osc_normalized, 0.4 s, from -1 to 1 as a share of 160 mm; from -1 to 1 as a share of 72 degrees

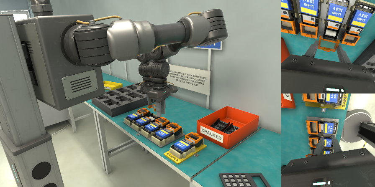R 400 -205 148, 0 0 -100, -99 -12 0, 25. L 510 -66 114, 12 -3 -99, 21 98 0, 61. Base. Camera -252 -738 553, 66 67 -34, 69 -72 -8

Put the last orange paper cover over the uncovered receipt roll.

[0.000, -0.006, 0.000, 0.000, 0.000, 0.000, 0.54, 0.003, -0.011, -0.001, 0.000, 0.000, 0.000, 0.09, -0.057, -0.001, 0.018]
